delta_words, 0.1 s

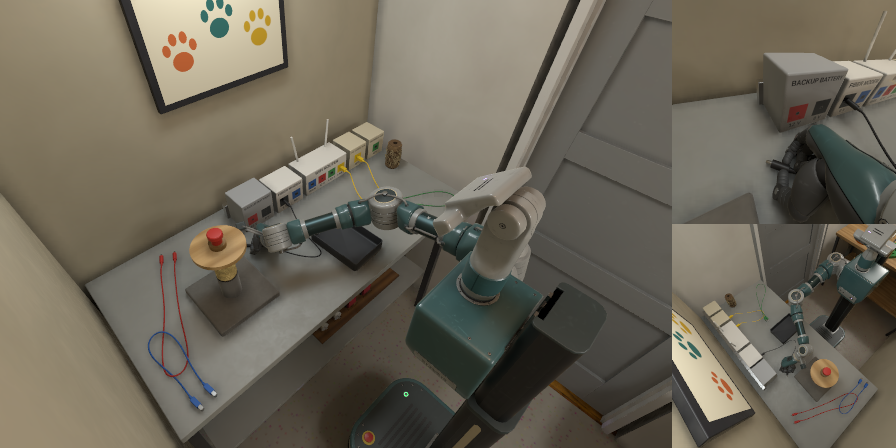R -255 965 803, -48 88 -2, -1 1 100, 1, tips 18 35 106, 19 57 107, 7 44 69, -10 40 61, -21 40 55. Base. Camera 961, 2 73 69, 100 -2 0

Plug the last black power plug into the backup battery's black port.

R down 1 close 1t501504498i501495498m500500498r500500498l500500499 B500500500
